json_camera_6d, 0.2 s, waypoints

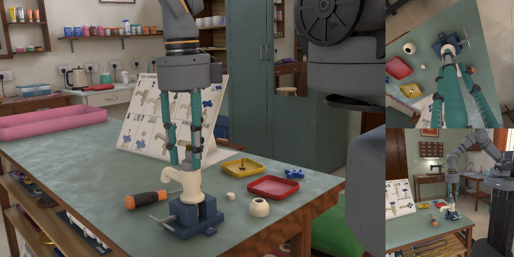R -6 57 685, 6 97 23, -56 22 -80, 44. Base. Camera 365, -6 -97 -24
{"arm": {"position": [-0.006, 0.057, 0.685], "rotation": [0.828, 0.080, -0.554, -0.557, 0.225, -0.800], "gripper": 0.044}, "base": [0.000, 0.000, 0.000]}

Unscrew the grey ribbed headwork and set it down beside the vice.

{"arm": {"position": [-0.005, 0.063, 0.686], "rotation": [0.831, 0.078, -0.550, -0.552, 0.226, -0.803], "gripper": 0.044}, "base": [0.000, 0.001, 0.000]}
